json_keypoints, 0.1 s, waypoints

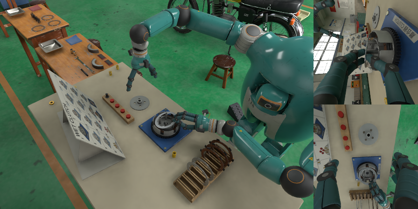R 524 -378 203, -1 -1 -100, -98 -19 1, 126, tips 0 -75 146, 12 74 147, -12 74 147. L 456 -178 90, 63 -76 -16, -11 12 -99, 0, tips 0 8 145, 12 -8 147, -12 -8 147. Base. Camera 863 310 848, -36 -59 -72, -86 51 1
{"right": {"points": [525.7, -376.2, 322.5, 595.9, -363.8, 201.5, 452.4, -391.4, 203.6], "thumb": [0.0, -74.9, 145.6], "index": [11.5, 73.7, 146.7], "middle": [-11.5, 73.7, 146.7]}, "left": {"points": [380.1, -86.6, 109.5, 454.6, -176.6, 80.2, 456.7, -179.0, 100.0], "thumb": [0.0, 8.3, 145.4], "index": [11.5, -7.8, 147.5], "middle": [-11.5, -8.1, 146.8]}, "base": [0.0, 0.0, 0.000]}

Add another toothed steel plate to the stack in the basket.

{"right": {"points": [525.6, -376.5, 322.4, 596.1, -364.6, 201.4, 452.3, -390.5, 203.4], "index": [11.5, 73.6, 146.8]}, "left": {"points": [380.8, -86.9, 111.2, 455.1, -176.5, 79.3, 457.8, -179.6, 104.6], "thumb": [0.0, 13.3, 144.4], "index": [11.5, -13.3, 146.4], "middle": [-11.5, -13.0, 145.7]}, "base": [0.0, 0.2, 0.000]}
